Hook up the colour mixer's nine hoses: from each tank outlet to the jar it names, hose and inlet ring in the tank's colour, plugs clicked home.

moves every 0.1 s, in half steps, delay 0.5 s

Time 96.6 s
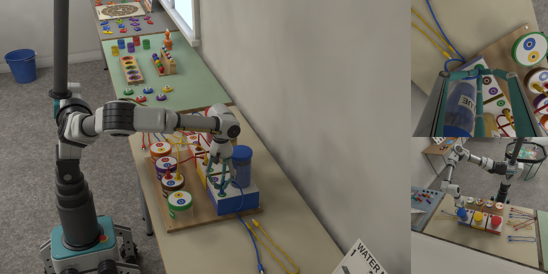C532 R503771589500600500428500570004t500491699i507505699m494504698e428671548

R496534491
R496534491
hold
hold
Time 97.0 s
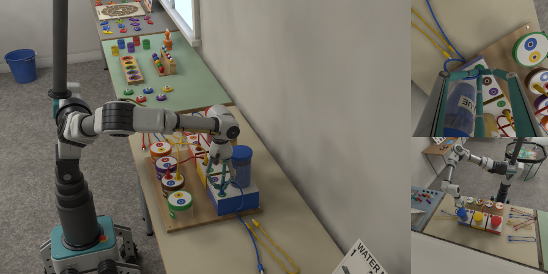C532 R503772589500600500428500570004t500491698i507505699m493504698e428672548

R494532492
hold
hold
R493514494
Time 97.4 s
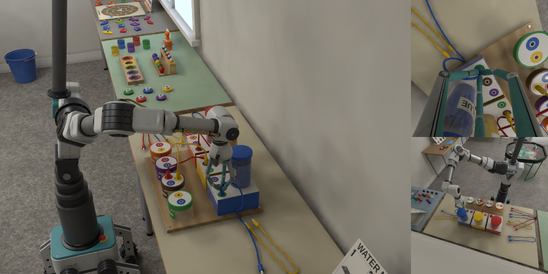C532 R503773589501600500428500570005t500492698i507506698m492505698e428672547

R495498498
R496488500t500502500i496495499m506496499
R496480502t500497501i502498500m500499500
R494476502t500488501i510503500m491504500
R495472504t500494501i505501500m497501500
R495458504t500493501i508504501m493504501
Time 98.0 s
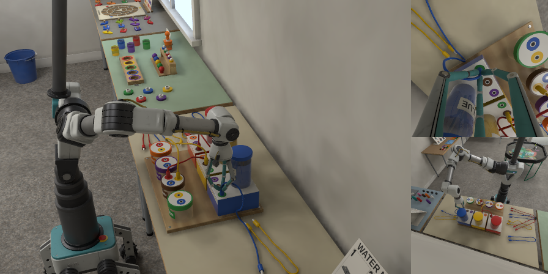C532 R503773589501600501428500570006t500492698i507507698m492506698e428673547

R497442503t500492500i508505500m492504500
R497412503t500486500i513508500m487507500
R497388503t500488500i511507500m489506500
R497366503
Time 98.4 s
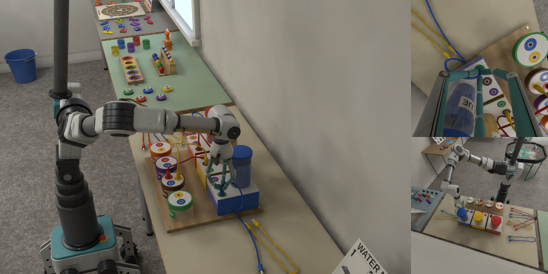C532 R503771588499600500428500570010t500488699i509505699m490506699e428671548

R496354502
R496348502e486464523
R494348502499500498500t500503500i498499500m503499500
R493366503496500486500t500509500i493496500m508496500
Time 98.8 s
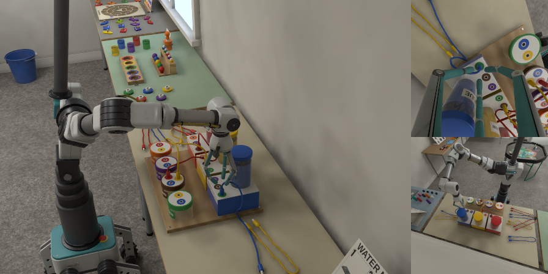C532 R503762589500600500428500570035t500475699i521512699m479512699e425668548

R491390504495500472500t500502499i498499499m503499499
R488424503494500464500t500509498i489493497m511493497
R488452503495500461500t500504500i498498500m503498500
R492476501495500467500t500503501i498499501
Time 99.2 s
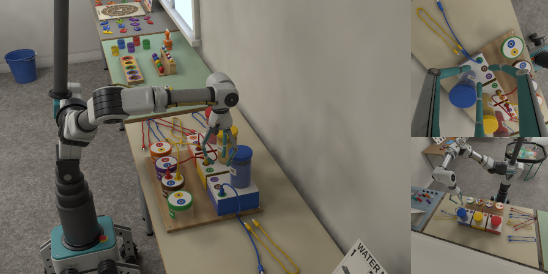C532 R503738589500600500428500570050t500469700i527516699m473515700e421660552

R494486502496500476500m499501501
R494492502t500508498i489494497m511494497
R497494503500500494500t500501500i499499500m501500500
Rt500505499i495497499m505497499
